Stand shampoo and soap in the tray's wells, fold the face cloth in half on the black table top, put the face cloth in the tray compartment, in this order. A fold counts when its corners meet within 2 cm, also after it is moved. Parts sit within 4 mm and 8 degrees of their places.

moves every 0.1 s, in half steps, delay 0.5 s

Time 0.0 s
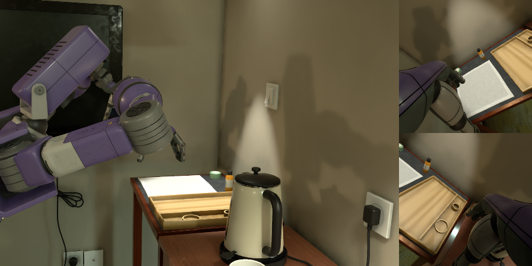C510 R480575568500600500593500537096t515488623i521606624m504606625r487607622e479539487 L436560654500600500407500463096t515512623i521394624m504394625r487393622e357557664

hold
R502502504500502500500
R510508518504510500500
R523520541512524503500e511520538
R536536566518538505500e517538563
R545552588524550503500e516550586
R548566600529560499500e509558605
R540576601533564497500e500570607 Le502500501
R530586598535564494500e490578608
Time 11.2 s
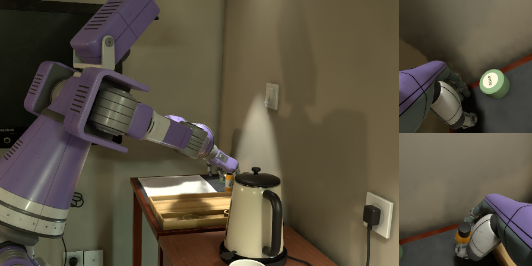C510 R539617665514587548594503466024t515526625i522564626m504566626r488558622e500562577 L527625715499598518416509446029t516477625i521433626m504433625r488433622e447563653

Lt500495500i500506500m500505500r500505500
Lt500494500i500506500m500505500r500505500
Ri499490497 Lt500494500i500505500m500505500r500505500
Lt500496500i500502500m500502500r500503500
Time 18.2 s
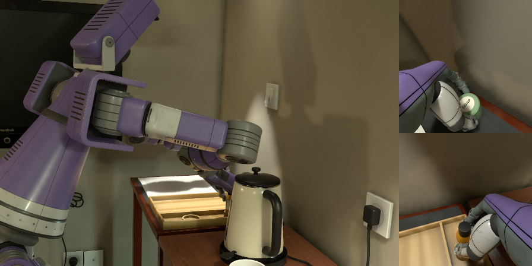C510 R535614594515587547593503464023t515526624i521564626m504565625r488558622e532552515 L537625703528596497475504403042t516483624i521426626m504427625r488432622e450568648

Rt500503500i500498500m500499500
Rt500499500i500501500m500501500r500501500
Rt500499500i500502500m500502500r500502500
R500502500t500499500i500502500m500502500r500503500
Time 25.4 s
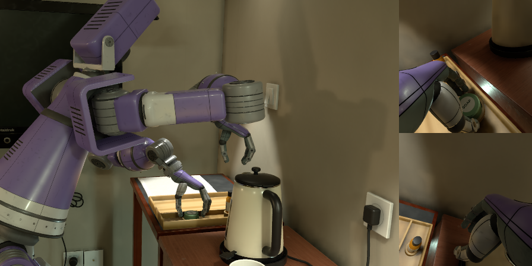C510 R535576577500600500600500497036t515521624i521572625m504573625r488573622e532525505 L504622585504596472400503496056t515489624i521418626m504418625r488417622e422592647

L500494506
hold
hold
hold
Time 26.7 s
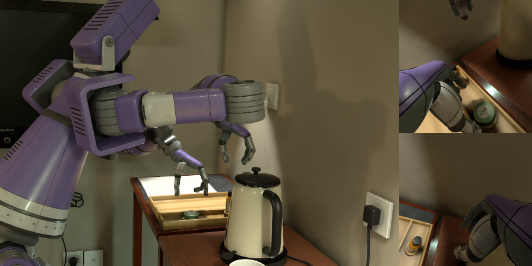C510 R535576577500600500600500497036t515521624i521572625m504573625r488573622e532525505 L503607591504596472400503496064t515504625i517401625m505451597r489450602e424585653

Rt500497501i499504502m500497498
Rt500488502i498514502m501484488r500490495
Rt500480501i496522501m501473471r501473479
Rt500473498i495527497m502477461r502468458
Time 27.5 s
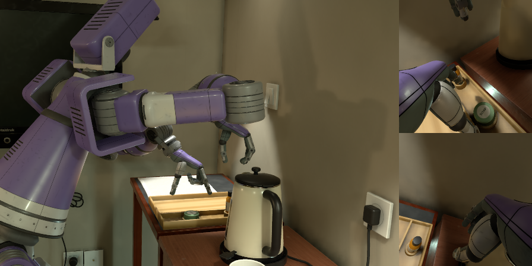C510 R535576577500600500600500497045t515511626i519586627m505556612r487560615e532525505 L503607591504596472400503496072t515512623i515394624m506456574r490460566e424585653

Rr500500495
Rt500502501i500493502 L500500503t500498501i500502501
Rt500508502i500488502 L497502517500498500500t500493502i500508502
Rt500512501i500489501 L492502535503496500500t500489502i500511502
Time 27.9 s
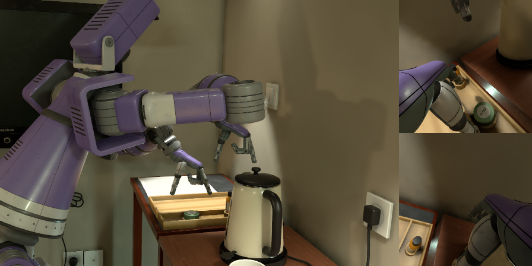C510 R535576577500600500600500497070t515489623i515605624m506544576r490540571e532525505 L503607591504596472400503496072t515512623i515394624m506456574r490460566e424585653

Rt501514501i500488500 L486502561504494502500t500487501i500512501
R499500501i500489500 L483504580506492503500t500490500i500512500
R494506514500498500500t500505499i500488500 L480504594507490502500i500510500
R485514531500494500500t500503498i500488500 L478506601507490502500i500511500
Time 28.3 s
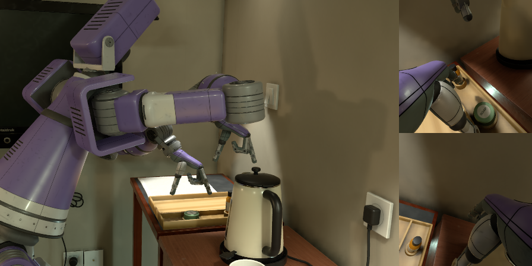C510 R535576577500600500600500497067t515490624i515599625m506544574r490540566e532525505 L503607592504596472400503496069t515510624i515397625m506456574r490460566e422585654

R471526553500492500500t500508499i500489500e507504560 L478506601507490504500t500498498i500511500e440460533
R460536571500490500500t500510500i500495500e505506584 L478506601507490504500t500493499i500511500e444458529
R456540584500488500500t500511500i500495500 L479504603507490502500t500490500i500505500
R454542585500488500500t500511500 L478504601507490502500t500489500i500505500
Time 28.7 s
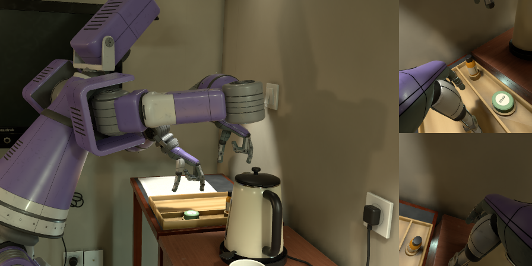C510 R535576578500600500600500498045t516504625i515584626m506544574r490540566e532525506 L499608609505597477401502490047t515496626i515413626m506456574r490460566e412580660

R451542588500488500500t500502500i500494499 L478504601508490503500t500489500
R451542588500488500500i500499500e482520594 L478506601508490503500t500499500i500505499
R452542588500488500500t500503500e475520593 L478506604506490503500t500496499i500509498m500500498r500500498
R452542588501488499500i500497500e471524586 L478506604506490503500t500498500i499500500m500501500r501500500
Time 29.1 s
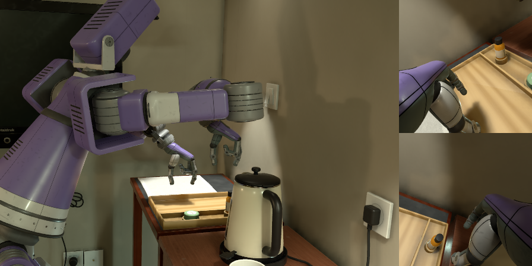C510 R527583592500600500600500505031t515513625i515575626m506544574r490540566e533527522 L495609631504598482402501483035t515490624i515425626m506456574r490460566e400572666

R453542587503488500500t500502500i499500500e464526584 L480504600508490503500i500501500m500500501
R454540588501488501500t500502500 L480504600508490503500t500493499i500504499m500500499r500500499
R454540585500488500500 L480506600507490502500t500498500i500498500m500499500r500500501
R453542587501488499500i500501500 L479504603507490502500
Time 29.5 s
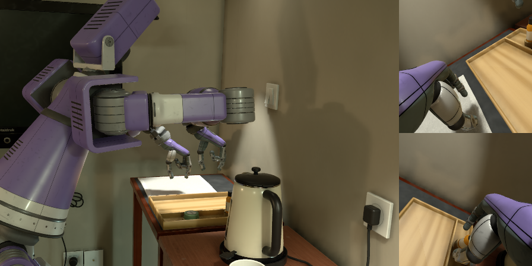C510 R517592611500600499599500514026t515517625i516572625m506544574r490540566e530532544 L490610654503599487403500476025t515483624i515430625m506456574r490460566e390565669

R452542588501488499500 L478504601508490503500r500500501
R453542587503488500500e439556558 L480504600508490503500m500500501
R460544574501488501500e443570544 L481514587507490502500
R472548555500490500500e451570527 L484524570507492502500
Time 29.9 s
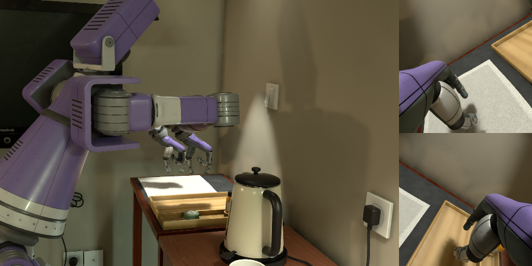C510 R506601630500600499597500523022t515521625i515572625m506544574r490540566e521539562 L485612676502600493405500468017t515477624i515433624m506457573r490460565e386561670

R484552535e460564513 L489538546
R491552520e469556502 L495544527503498500500
R497546508e479548495 L498544510
R499540501e485544490 L501538501
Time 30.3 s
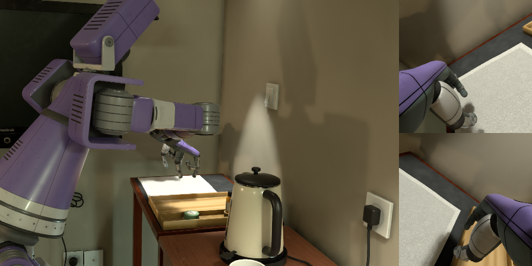C510 R496611649500600499595500531022t516521625i515572625m506544574r490540566e508550575 L481613698501600498408500461021t515478624i515428625m506456574r490460566e386560670

R501524499 L500522500
hold
hold
hold
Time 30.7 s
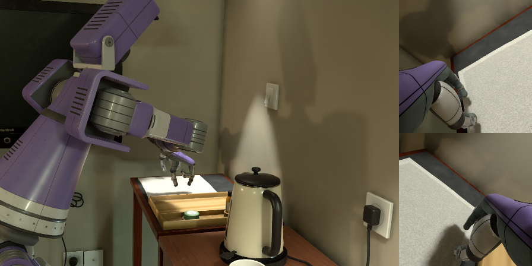C510 R494620654500600499594500534022t516521625i515572625m506544574r490540566e501559577 L479621705500600500409500460021t515478624i515428625m506456574r490460566e387562669

R501504501 L500502500
R501512501501500501500 L501510499
R501516501 L501516499499498501500
R503512500 L501512499
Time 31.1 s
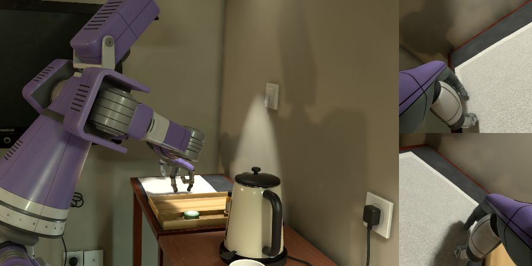C510 R494625654500600500594500533022t516521625i515572625m506544574r490540566e499565576 L479625705500600500409500460021t515479624i515428625m506456574r490460566e388564669

R500506500 L500506500500500500500
R500506500 L500506500
Rt499500500
L500506500
Rt500505500i500495500 Lt500495500i500504500
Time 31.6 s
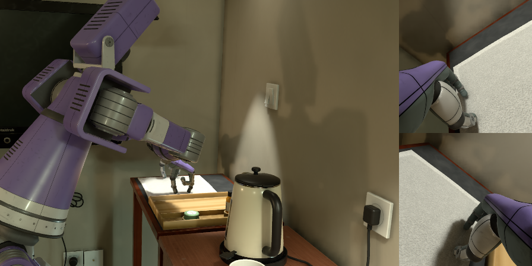C510 R494627654499600500594500534022t516521625i515572625m506544574r490540566e498566576 L479627704500600499409499459021t515479624i515428625m506456574r490460566e389565669

hold
Rt500506500 L500508500
Rt500507500i500493500 Lt500494500i500505500
L500506500t500498500
R500504500500500500500t500504499i500496499 Li500506500
Rt500512497i501488497m500500499r500500499 Li501507499
R501506499t501520495i502481495m500500497r500500497 Li501507499
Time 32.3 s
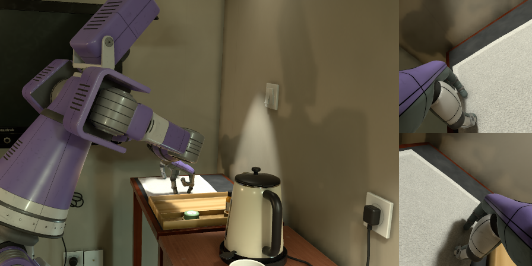C510 R494627654500600500594500533020t515522625i515572626m506544574r490540566e498567576 L479627704500600500409500459021t515478625i515429625m506456574r490460566e389565668

Rt502523493i503478493 Lt501493499i501506499
Ri503484495m500500497r500500497 L497506500t502485497i502512497m500500498r500500498
Rm500500497r500500497 Lt502478494i503519494m500500497r500500497
R501504501t501511496m500500497 Lt502478494i503520494m500500497r500500497
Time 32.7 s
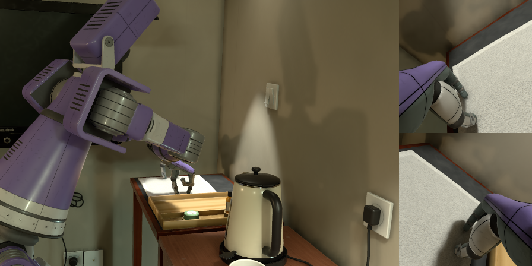C510 R494627654500600501594500534015t515526625i515568625m506544574r490540566e498567576 L480627704500600500409500459021t514479625i515431626m506456574r490460566e389565668

Rt501512496i502489496m500500497r500500497 Lm500500497r500500497
R500504500m500500497r500501497 L501504501t501489497m500500497r500500497
Rt501513496i502488496m500500497 Lt501488496i501509497m500500497r500500497
Ri501487495m500500497r500501498 Lm500500497r500500497
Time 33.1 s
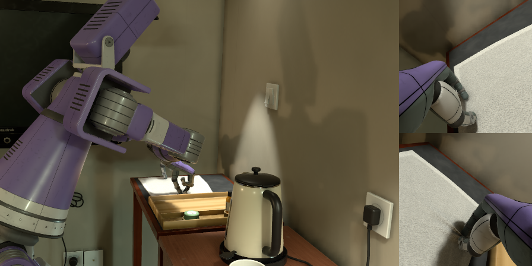C510 R494627654500600501594500534000t516538622i517556623m506544570r490540562e498567576 L479627704500600500409500459006t516469623i516441623m506456573r490460564e389565668

R501506501t500514495m500500497r500501498 L501506501t501487496i502511496m500500497r500499497
Ri501486495m500501498 Lt501486496m500500497
R501506499m500501498r500501499 Li502511496m500500497r500499498
Rr500501499 Lt501485495i502512495m500500497r500499498
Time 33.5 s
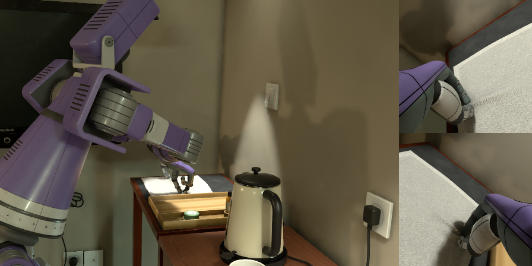C510 R494627654500600501594500534000t517539622i518556623m506544566r490541558e498567576 L479628704500600500409500459000t516463622i517447622m507456569r490460561e389565668

Rt502515495 Lt501484495i502513495m500499498
Ri503486494 Lm500499498r500499499
hold
Rt502516494i503485494 Lt500483494i501514494
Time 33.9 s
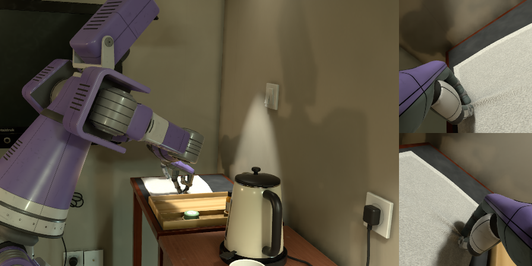C510 R494627654500600501594500534000t516539622i516555624m506544564r490542556e498567576 L479628704500600500409500459000t516463623i517447623m507456566r490459558e389565668

Rt501516494
R500502500 L499502499
R494490500499500501500 L493492498499496501500
R489474497497498503500i501484493 L487476498500492503500i502515494
R480456494498498504500 L482456495500490503500
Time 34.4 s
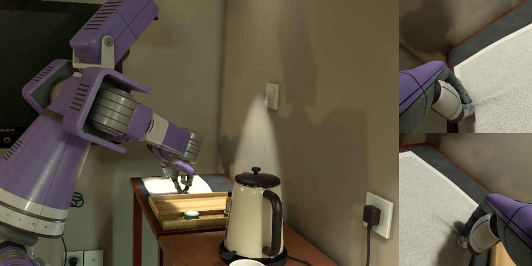C510 R494627654500600501594500534000t517539623i518555624m506545563r490543556e498567576 L479627704500600500409500459000t517463623i518447624m507455563r490457556e389565668

R476444492498498504500t501515494 L476442492499490501500t501482493
R473438492497498506500 L473436492497488503500i502515493
R472432494497498506500t502516494e508468509 L470434492497486506500
R470430492497498506500e511454512 L470432492497484506500
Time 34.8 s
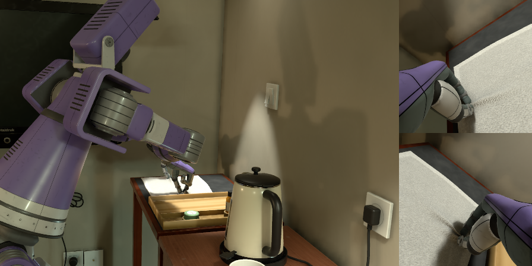C510 R493626654499600500594501534000t516540623i518555625m506545563r490543556e499566576 L478626704499600499410499457000t516463623i517447624m507455562r490457556e387564669

R470430492497496506500e511438514 L472430491497484503500
R470432492497496506500e510430513 L472430491497486503500
R473440492497498506500e505432511 L473440492497488506500
R482460495t500498502i500502502m500499512r500497510e503452509 L482460495498492504500
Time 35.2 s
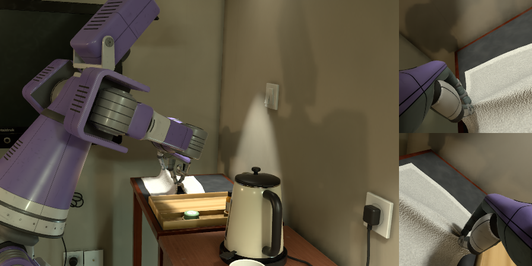C510 R489615652496600499594504535000t515540623i516555624m506545562r490543556e501563576 L474615703498600498413497451000t516463624i517448624m507455562r490457556e382559669

Rt500499502i500501502 L493482498
R500498500r500498509
Rt500502501i500496500
R500500500t501507498i501492498m500500499r500501500 L500500500
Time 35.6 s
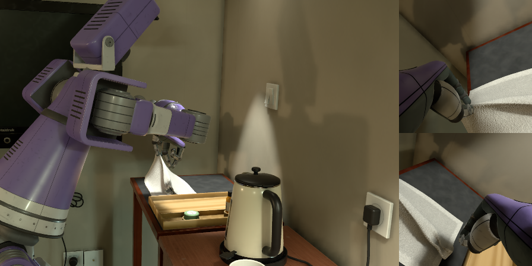C510 R482600651492600497593508537000t515543622i517552623m506545562r490543556e503551578 L467600701495600496419494441000t515463624i517448624m507455562r490457556e377551670

Rt502515494i503484494m500500497r500500497
Rt502518492i503482492
Rt501509497i501491497m500500497r500500497
Rt500503499i498497499m500500497r500500497
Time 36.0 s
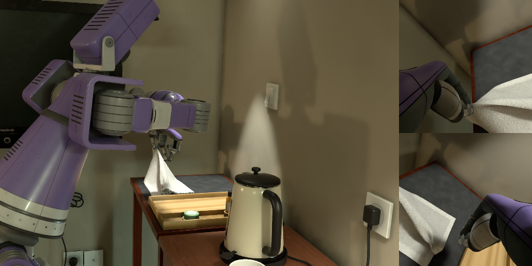C510 R480595650491600496592510537000t515541624i517554626m506543574r490540565e503544580 L465595700494600496422493438000t515463624i517448624m507455562r490457556e375549670

Rm500500497r500500497
Rm500500497r500501498
hold
Rm500500499
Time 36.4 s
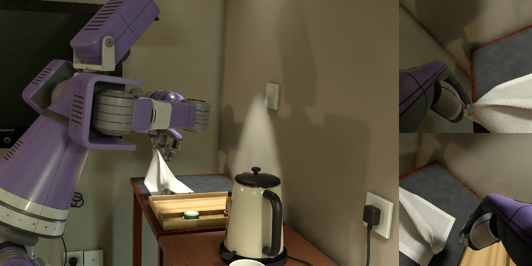C510 R480595650491600496592510537000t515543624i520551626m506544571r490540563e503544580 L465595700494600496422492438000t515463624i517448624m507455562r490457556e375549670

Ri501497498
R499504501501500499500t501502499i501498499m500500501
R496516504507500499500t500495499i500504500m500500503r500500502
R491534508513498496500t500486500i499513501m500500505r500499505
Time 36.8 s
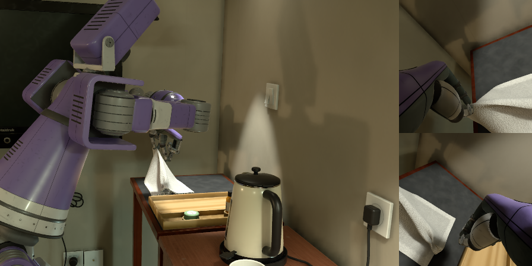C510 R480595650491600496592510537000t515542624i517553626m506544568r490541560e503544580 L465595700494600496422492438000t515463624i517448624m507455562r490457556e375549670

R488554514520498495500t500483500i498516500m500500506r500499505
R486564517524496493500r500499504e495556491
R486568517527496493500e489576486
R487566515524498493500t500498500i499502500e485582481
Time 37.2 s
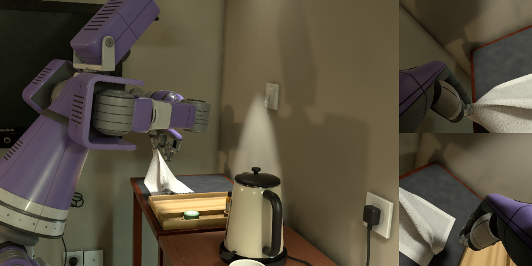C510 R480595650491600497592509537000t515541624i517553626m506544568r490541560e503545579 L465595700494600496422492438000t515463624i517448624m507455562r490457556e375549670

R493554510516500496500e482566484
R494548506e480556485
R497542503t500501500e482548487
R499540501e483542488
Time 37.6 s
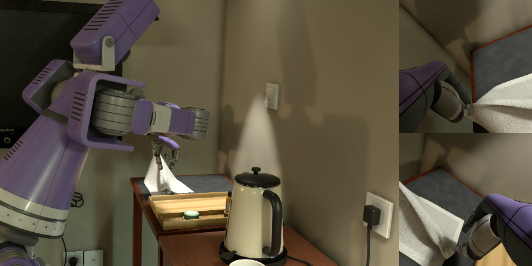C510 R477607654495599512592499540016t515525624i516568626m506544574r490540566e502557577 L465595700494600496422492438000t515463624i517448624m507455562r490457556e375549670

R500536500e486534488
R500526500e489524491
R500514500
hold
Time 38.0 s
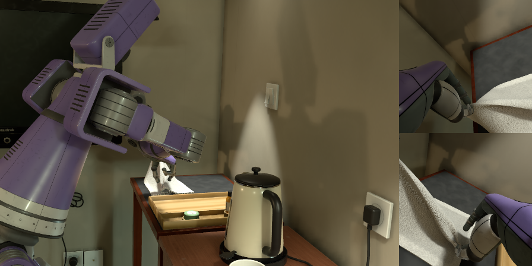C510 R476619656498598522591493540017t515524624i515570626m506544574r490540566e498570574 L465595700494600496422492438000t515463624i517448624m507455562r490457556e375549670

Ri500499500
Ri500498499
hold
hold
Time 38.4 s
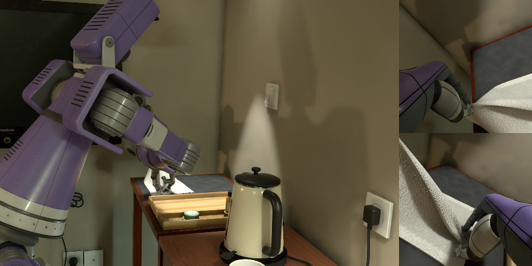C510 R476625656498598522591493540016t515525624i515570626m506544574r490540566e496575573 L465595700494600496422492438000t515463624i517448624m507455562r490457556e375549670

Ri500498500
Rt501506499i501493499m500500499r500500499
Rt501513497i502487497m500500497r500500497
R504502502t502519495i503482494
R506502503t501516495i502485495m500500497r500500497
R506500503m500500497r500500497
R504500502t500510497m500500497
R507500502i501489496m500500497r500500497
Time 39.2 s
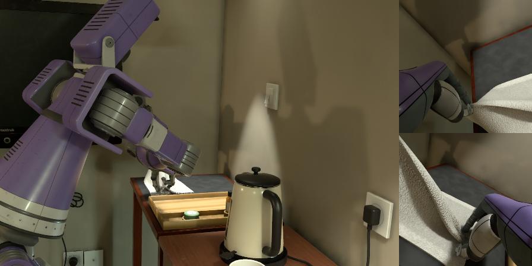C510 R475626656498598522591493540008t516530623i516562624m506544573r490540565e495575573 L465595700494600496422492438000t515463624i517448624m507455562r490457556e375549670

R507500502t500511497m500500497r500501497
R506500503t500512497i502488496m500500497
R506500503i502487495m500500497r500501498
R504500502m500500497r500501498
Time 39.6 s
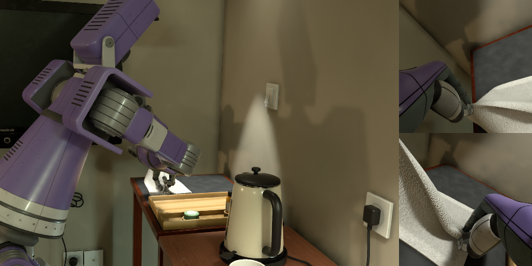C510 R476626657498598522591493540000t517537622i517557623m506544569r490540561e496575573 L465595700494600496422492438000t515463624i517448624m507455562r490457556e375549670

R504502502t501513495i503485495
Rm500501498r500501499
R500500500r500501499
Rt500514495i502485494
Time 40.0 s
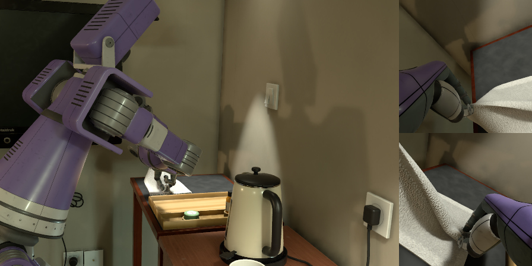C510 R478626657498598522591493540000t516538622i516557623m507544566r490541558e496575573 L465595700494600496422492438000t515463624i517448624m507455562r490457556e375549670

Rt500515495i501484494r500501499
hold
Ri502484494
Rt501516494
Ri503483493
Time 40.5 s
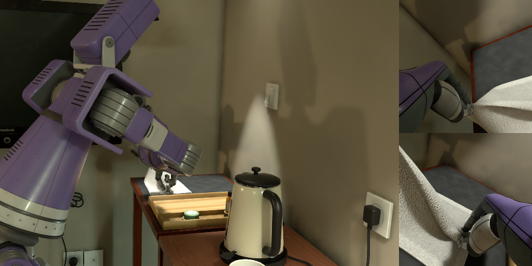C510 R478626658498598522591493540000t517537623i517556624m507545563r490543556e496575573 L465595700494600496422492438000t515463624i517448624m507455562r490457556e375549670

R501494499
R500482497496500501500 L500498500
R500468494491500503500 L500496500
R499456490489500503500 L499496499
R502444487489500503500e513468510 L497496500500498500500
R502438487487500504500e514458514 L497494500
R502436487484502504500t501517494e517444517
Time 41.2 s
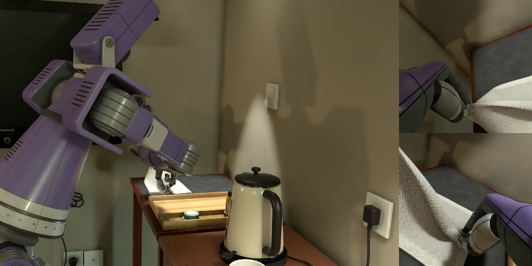C510 R478624657497598521591494540000t516537623i516556624m507545563r490543555e497574573 L465595700494600496422492438000t515463624i517448624m507455562r490457556e375549670

R502434487484502504500e518430522 L500494500
R502434487484502504500e518420519 L500494500
R502436487484500504500e514422514 L497494500
R502444490487500504500e510430510 L497496500499498501500
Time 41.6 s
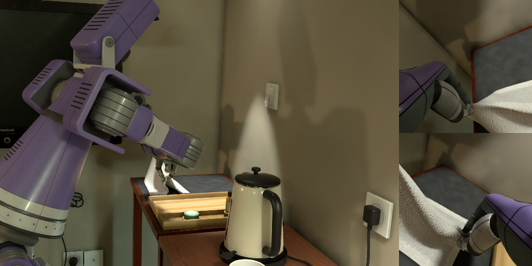C510 R478614655496599514592499540000t516537623i516556624m507545563r490543555e498570574 L464594700494600496422492438000t515463624i517448624m507455562r490457556e375549670

R502458490490502504500e507444504 L499496499
R502472493e503460506
R501490499497500500500
hold
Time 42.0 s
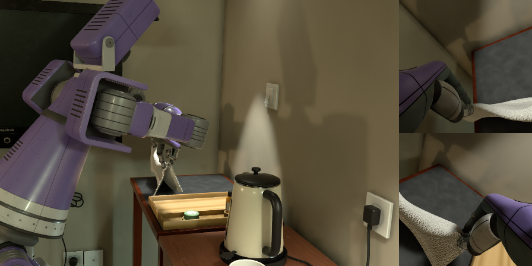C510 R479599651492600501592507539000t516537624i516556624m507545563r490543555e503552579 L464593700494600496422492438000t515463624i517448624m507455562r490457556e375548670

hold
R500500500
hold
hold
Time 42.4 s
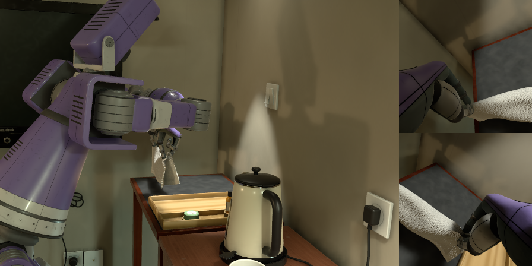C510 R479592650491600497592510538000t516537624i516556624m507545563r490543555e504543580 L464592700493600495423491437000t515463624i517448624m507455562r490457556e375548670

hold
hold
hold
hold
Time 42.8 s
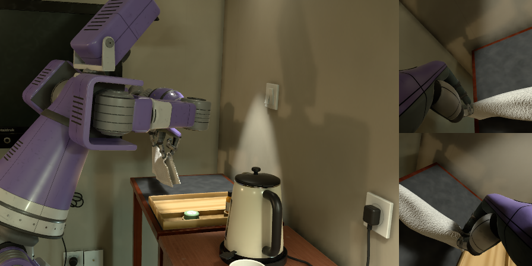C510 R479592650491600496592510538000t516537624i516556624m507545563r490543555e503543580 L464592700493600495423492437000t515463624i517448624m507455562r490457556e375548670

hold
hold
hold
hold
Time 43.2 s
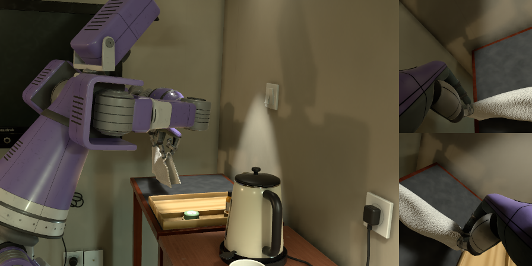C510 R479592650491600496592510538000t516537624i516556624m507545563r490543555e503543580 L464592700493600495423492437000t515463624i517448624m507455562r490457556e375548670

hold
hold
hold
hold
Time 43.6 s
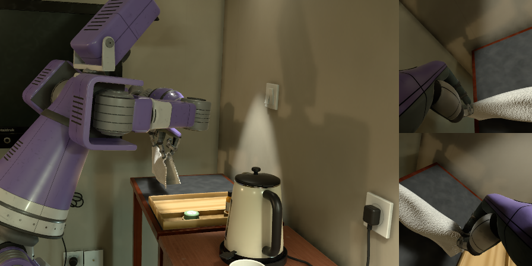C510 R479592650491600496592510538000t516537624i516556624m507545563r490543555e503543580 L464592700493600495423492437000t515463624i517448624m507455562r490457556e375548670

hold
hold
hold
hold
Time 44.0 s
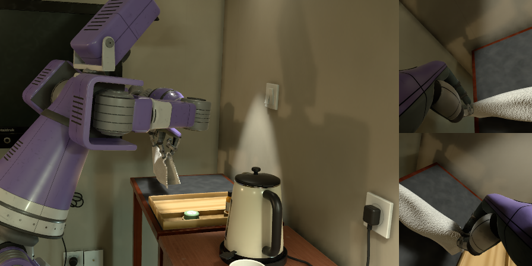C510 R479592650491600496592510538000t516537624i516556624m507545563r490543555e503543580 L464592700493600495423492437000t515463624i517448624m507455562r490457556e375548670

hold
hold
R500502500499500501500 L500502500
R504516502497500506500 L501512501
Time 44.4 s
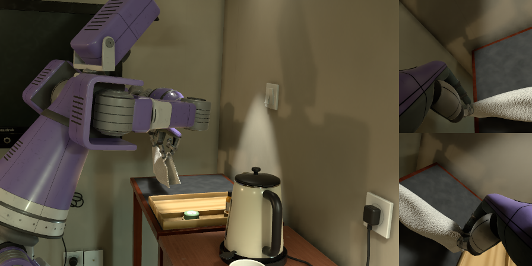C510 R479592650491600496592510538000t516537624i516556624m507545563r490543555e503543580 L464592700493600495423492437000t515463624i517448624m507455562r490457556e375548670

R508532503495500513500 L508524503500502500500
R523542506492502521500 L520530506500504500500
R535546511490502527500 L531528509500506500500
R555534517492502521500 L551520515500510500500
R572524520497502511500 L569514520501514499500
